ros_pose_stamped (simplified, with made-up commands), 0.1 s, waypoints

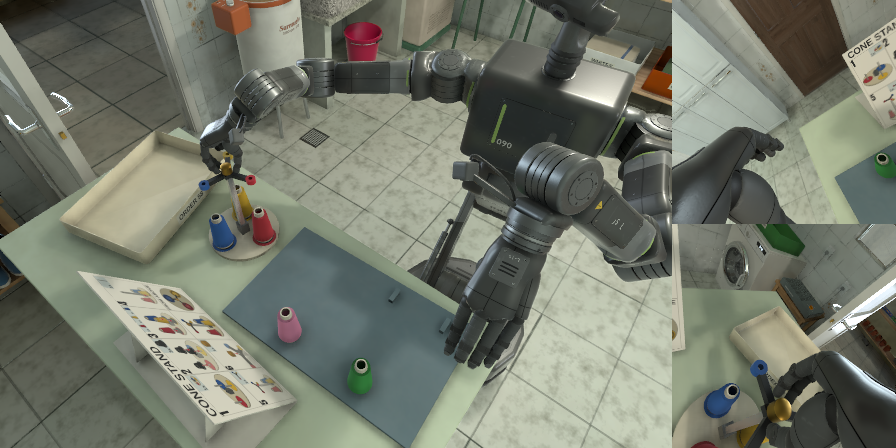R 482 -545 245, 0 0 -100, 42 -91 0, 27, tips 14 24 125, 24 67 126, 6 66 125, -10 42 57, -22 41 51. L 603 71 380, 0 0 -100, -100 0 0, 96, tips 15 12 123, 21 -106 124, 4 -106 125, -13 -107 122, -28 -104 102. Camera 938 78 941, -51 -36 -78, -56 83 -1
right_pose: {position: {x: 0.4820, y: -0.5446, z: 0.2454}, orientation: {x: -0.976, y: -0.217, z: 0.001, w: 0.002}}
right_gripper: {position: 0.0273}
right_thumb: {thumb_x: 0.0140, thumb_y: 0.0240, thumb_z: 0.1245}
right_index: {index_x: 0.0242, index_y: 0.0667, index_z: 0.1261}
right_middle: {middle_x: 0.0057, middle_y: 0.0659, middle_z: 0.1255}
right_ring: {ring_x: -0.0098, ring_y: 0.0421, ring_z: 0.0569}
right_little: {little_x: -0.0221, little_y: 0.0415, little_z: 0.0512}
left_pose: {position: {x: 0.6033, y: 0.0715, z: 0.3797}, orientation: {x: 0.708, y: -0.706, z: -0.002, w: 0.001}}
left_gripper: {position: 0.0960}
left_thumb: {thumb_x: 0.0151, thumb_y: 0.0120, thumb_z: 0.1231}
left_index: {index_x: 0.0211, index_y: -0.1057, index_z: 0.1242}
left_middle: {middle_x: 0.0040, middle_y: -0.1062, middle_z: 0.1253}
left_ring: {ring_x: -0.0125, ring_y: -0.1069, ring_z: 0.1215}
left_little: {little_x: -0.0281, little_y: -0.1044, little_z: 0.1022}

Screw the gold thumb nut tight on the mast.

right_pose: {position: {x: 0.4809, y: -0.5464, z: 0.2461}, orientation: {x: -0.784, y: -0.620, z: 0.002, w: 0.005}}
right_gripper: {position: 0.0288}
right_thumb: {thumb_x: 0.0149, thumb_y: 0.0251, thumb_z: 0.1245}
right_index: {index_x: 0.0241, index_y: 0.0694, index_z: 0.1261}
right_middle: {middle_x: 0.0067, middle_y: 0.0683, middle_z: 0.1255}
right_ring: {ring_x: -0.0098, ring_y: 0.0405, ring_z: 0.0619}
right_little: {little_x: -0.0209, little_y: 0.0392, little_z: 0.0581}
left_pose: {position: {x: 0.6026, y: 0.0706, z: 0.3800}, orientation: {x: 0.707, y: -0.708, z: -0.003, w: -0.001}}
